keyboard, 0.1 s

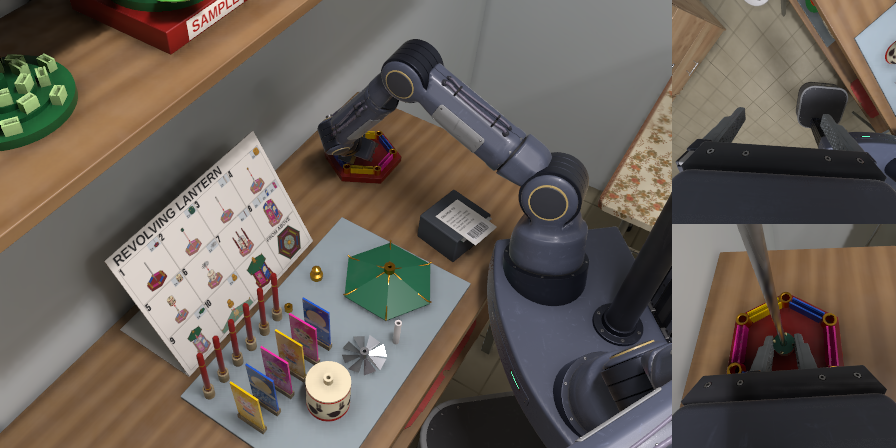R 83 1222 1303, 32 74 59, 88 0 -48, 29. L 199 883 222, 0 100 0, -15 0 99, 110. Base. Camera 1257, 1 76 65, 100 -1 0

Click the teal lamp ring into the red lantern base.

R> z15
